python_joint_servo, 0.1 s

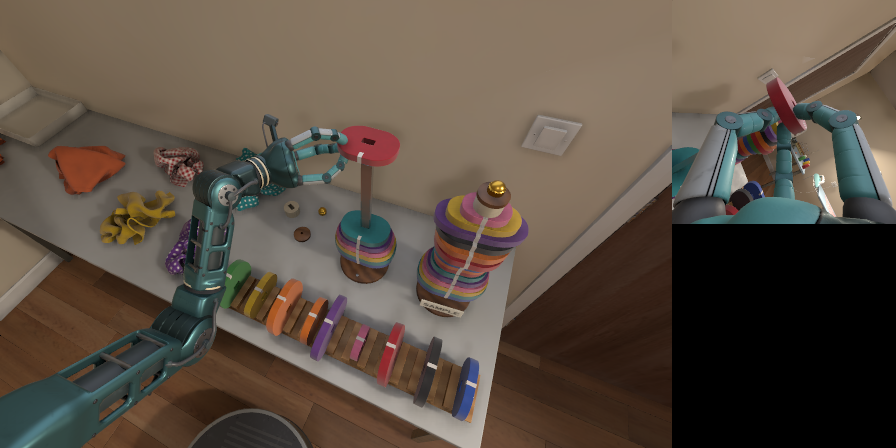R joints 3 38 96 -23 -62 81, 699 -198 1257, 50 -86 7, -77 -40 49, 15, tips 0 -13 150, 18 11 152, -11 6 150. Torso joints 732. Base. Camera 246 -358 1692, 53 22 -82, 30 -95 -6
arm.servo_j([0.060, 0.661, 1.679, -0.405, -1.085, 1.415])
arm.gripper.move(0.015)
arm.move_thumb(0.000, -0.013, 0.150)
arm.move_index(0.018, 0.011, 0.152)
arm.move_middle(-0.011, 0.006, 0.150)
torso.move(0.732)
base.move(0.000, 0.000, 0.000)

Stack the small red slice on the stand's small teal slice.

arm.servo_j([0.062, 0.633, 1.672, -0.402, -1.065, 1.424])
arm.gripper.move(0.000)
arm.move_thumb(0.000, -0.010, 0.149)
arm.move_index(0.005, 0.003, 0.145)
arm.move_middle(-0.002, 0.004, 0.145)
